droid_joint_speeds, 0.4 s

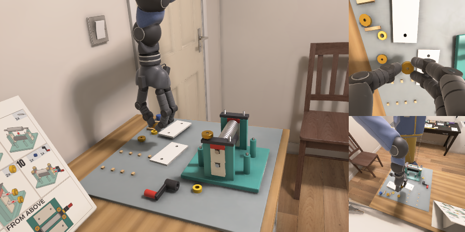R joints 108 23 -126 84 -62 18 4, 888 -168 88, 1 0 -100, -83 56 -1, 16, tips 0 -21 176, 15 17 178, -15 17 178. Torso joints 716. Camera 778 612 429, 7 -92 -38, -100 -4 -8

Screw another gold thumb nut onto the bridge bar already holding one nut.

[0.12, -0.03, 0.04, 0.22, -0.02, 0.02, -1.01, 0.99, 0.000, 0.007, -0.003, 0.000, -0.004, -0.001, 0.000, -0.007, -0.002, -0.002]
